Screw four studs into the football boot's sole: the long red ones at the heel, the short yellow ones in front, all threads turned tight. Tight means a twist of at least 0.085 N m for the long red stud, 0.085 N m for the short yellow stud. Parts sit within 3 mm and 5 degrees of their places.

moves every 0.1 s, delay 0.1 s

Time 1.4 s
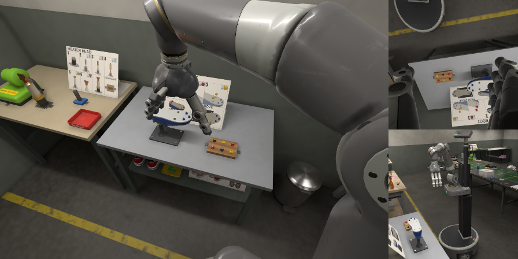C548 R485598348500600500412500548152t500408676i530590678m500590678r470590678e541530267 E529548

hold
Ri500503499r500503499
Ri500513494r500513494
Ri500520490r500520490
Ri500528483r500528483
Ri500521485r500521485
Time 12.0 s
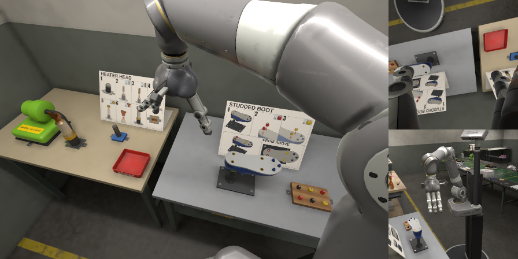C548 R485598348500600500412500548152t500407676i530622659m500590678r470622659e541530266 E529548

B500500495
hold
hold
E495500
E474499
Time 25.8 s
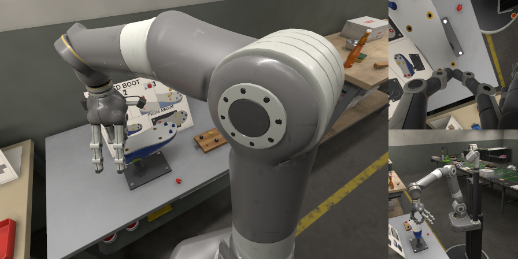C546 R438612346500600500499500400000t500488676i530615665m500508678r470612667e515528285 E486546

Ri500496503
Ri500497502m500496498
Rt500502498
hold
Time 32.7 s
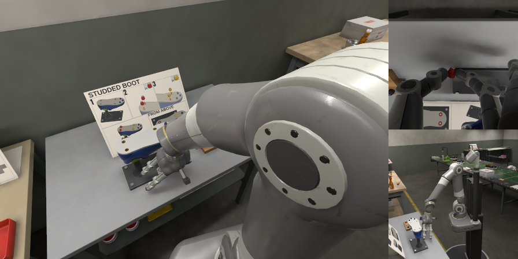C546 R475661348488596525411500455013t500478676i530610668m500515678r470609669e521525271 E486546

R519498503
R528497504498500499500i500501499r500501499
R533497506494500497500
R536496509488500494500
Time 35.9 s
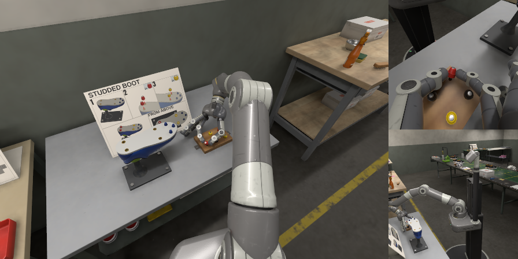C546 R510663388471556422406500534013t500478676i530610668m500515678r470610668e534580353 E486546

R500505500
R500503500
hold
hold
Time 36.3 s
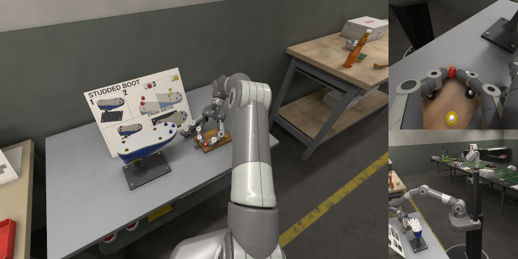C546 R510664388471556422406500534013t500478676i530610668m500515678r470610668e534581354 E486546

Rt500502500m500496499
Rt500501500m500499500
Rt500499500m500501500
Rt500498500m500502500
Rt500497500m500503500
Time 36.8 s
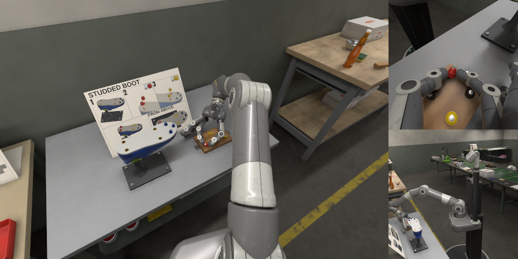C546 R510664388471556422406500534016t500477676i530610668m500516678r470610668e534581354 E486546

Rt500496500m500504500
Rt500495500i500507496m500509500r500507496
Rt500498500i500510493r500511493
Ri500510492r500510492
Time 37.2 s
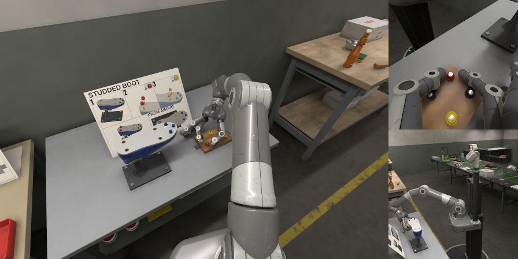C546 R510664388471556422406500534028t500472676i530617664m500523678r470617664e534581354 E486546

Rr500506494
Ri500507494r500505496
R500498500r500506494
R500495501i500507494
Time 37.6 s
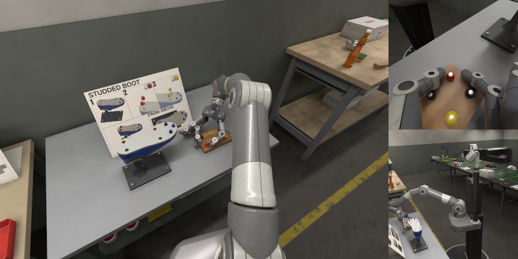C546 R510664388471556422406500534030t500472676i530620661m500526678r470620661e534581353 E486546

R501491503r500505496
R502487504i500503497r500503497
R502483504
R501481504r500505496
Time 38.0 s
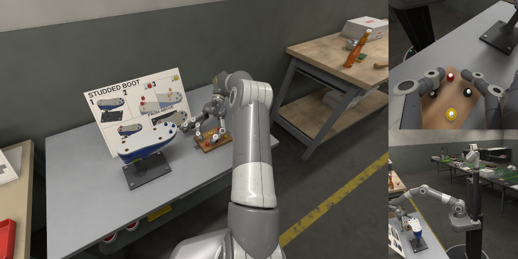C546 R511658389471556422406500534030t500472676i530623659m500526678r470619662e535580353 E486546

R501487503i500503497r500505496
Ri500504496
Rr500503497
Rr500502498
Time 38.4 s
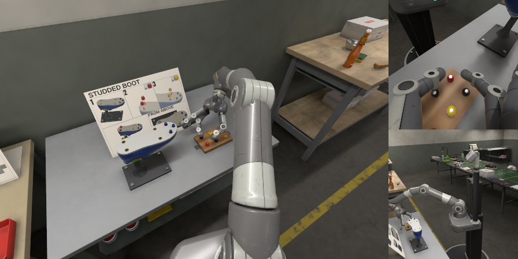C546 R511655390471556422406500534030t500472676i530622660m500526678r470623658e536579352 E486546

R500500499500501500500t500501500m500498500
R501499498503508499500
R502499497505517497500e512473483
R503498497507524496500
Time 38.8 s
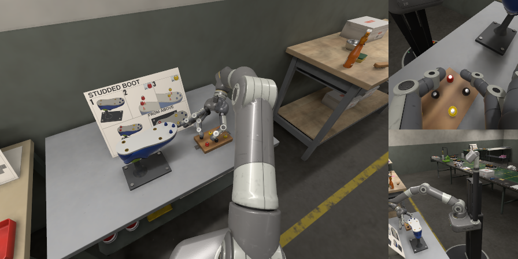C546 R511655389463559428411500546027t500473676i530622660m500524678r470625657e538573349 E486546

R502499498508528495500
R501498497508530493500
R502498496508534491500
R502498495508539489500
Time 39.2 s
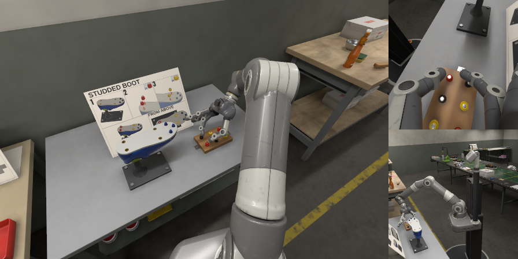C546 R511655389443571458441501581027t500473676i530622660m500524678r470625657e538555334 E486546

R501498495507542488500
R500498495506542487500
R500498495503539486500
R500498495500537487500
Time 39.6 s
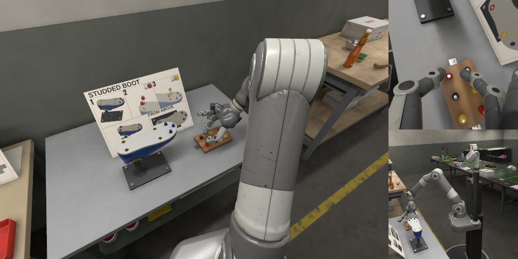C546 R511655388445584499500501600027t500473676i530622660m500524678r470625657e530537312 E486546

R499499496499534488500
R499499497498530490500
R498499498497527491500
R498500498496525491500
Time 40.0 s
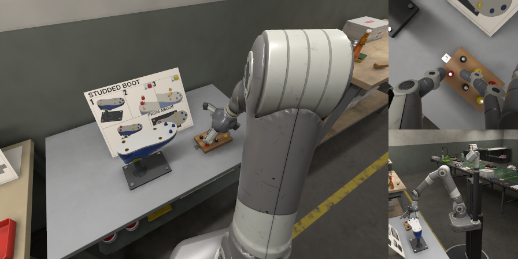C546 R512655387463591518547501588027t500473676i530622660m500524678r470625657e524530298 E486546

R498500499496525492500
R498499499495525493500
R498500499494524493500
R498500500493525494500
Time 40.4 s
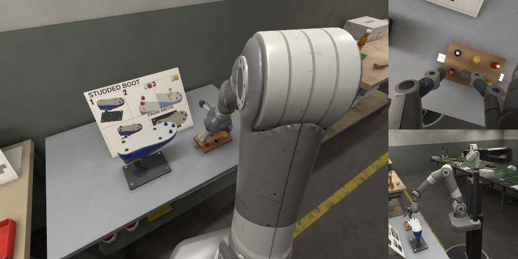C546 R511655386481596522577501564027t500473676i530622660m500524678r470625657e520529293 E486546

R498500500492527495500
R499500500491528495500
R499500500489533495500
R499500500488537496500
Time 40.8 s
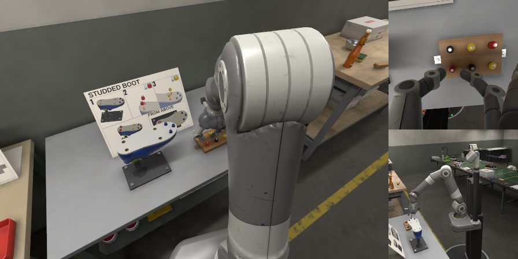C546 R511654386496599513598501522027t500473676i530622660m500524678r470625657e514531296 E486546

R499501500489533498500
R500501500491525500500
R501501500495513500500
hold
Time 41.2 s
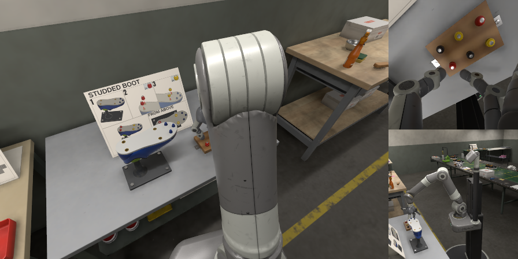C546 R511655386500600501599500484027t500473676i530622660m500524678r470625657e509534301 E486546

R500500499499500500500
R500500500
hold
R499501500
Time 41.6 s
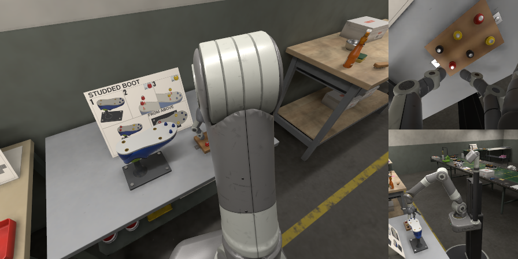C546 R511655386500600500599500483027t500473676i530622660m500524678r470625657e509534302 E486546

R499508500
R499515500
R499516500
R500513500
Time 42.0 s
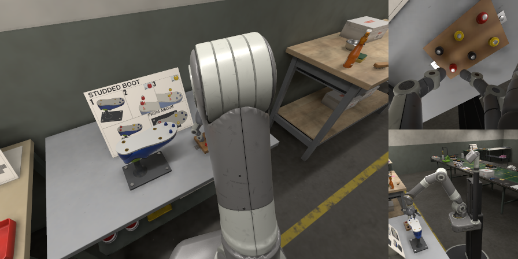C546 R511660386500600500599500484027t500473676i530622660m500524678r470625657e507535304 E486546

R500509500
R500506500
R500503500
R500502500
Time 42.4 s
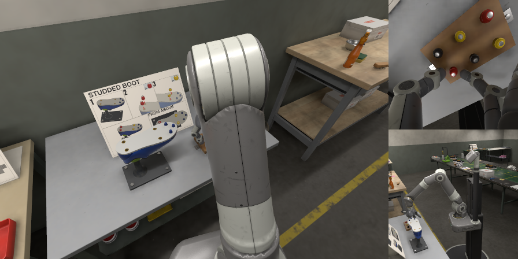C546 R511663386500600500599500484027t500473676i530622660m500524678r470625657e507536306 E486546

hold
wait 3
R501500499t500505500i500503497m500495500
Rt500506500m500494500
Rt500506500m500494500
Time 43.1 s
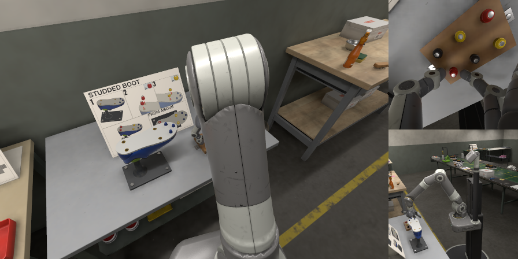C546 R511664386500600500599500484023t500475676i530621660m500521678r470625657e507536306 E486546

Rt500506500m500494500
Rt500506500m500494500
Rt500501499m500498499
Rt500503498i500503498m500494497r500498502
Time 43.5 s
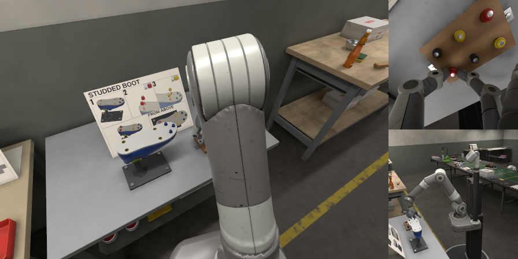C546 R511663386500600500599500484013t500481677i530621660m500517679r470625657e507536306 E486546

Rt500505497i500499501m500491496r500493506
Ri500495504m500492497
Ri500492506r500492506
Ri500492506r500492506
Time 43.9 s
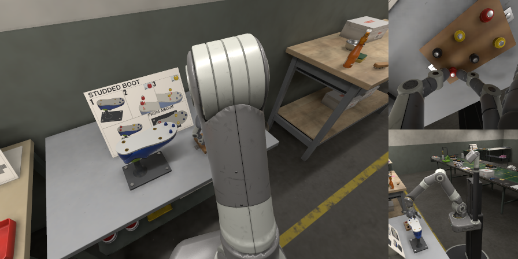C546 R511664386500600500599500484012t500481675i530619662m500516678r470619662e507536306 E486546

Ri500492505r500492506
Ri500492505r500492505
R500499500i500492505r500493505
R500496500i500492505r500494504
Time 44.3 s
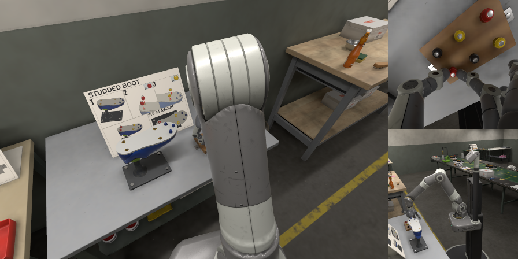C546 R511663386500600500599500484011t500481675i530608669m500516678r470609669e507536306 E486546

R500493500m500492497r500495503
R500491500t500504499i500496502r500498501
R500488500500498500500t500504499m500494498r500499500
R500482500500486500500i500498501r500499500
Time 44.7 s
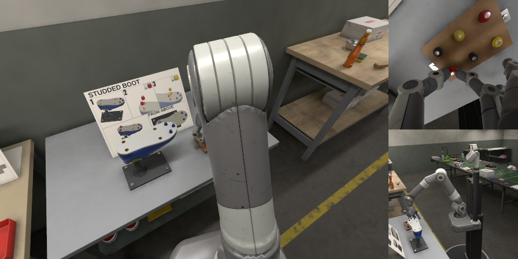C546 R511660385500600500599500484009t500482675i530601673m500514677r470604672e508535304 E486546

R499475498500473500500r500498501
R498465496500461500500r500497502
R497457493500453500500
R495455489500450500500
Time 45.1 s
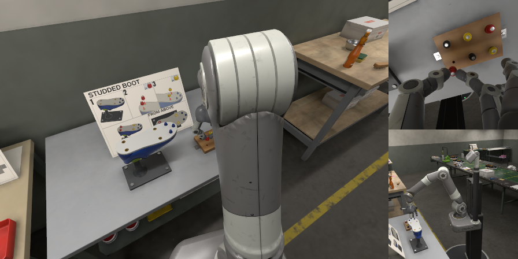C546 R510647384500600501595500532009t500482675i530600674m500514678r470602673e514530295 E486546

R492456485499449500500
R489458481499450499500
R486460479499450500500
R482462476499449500500
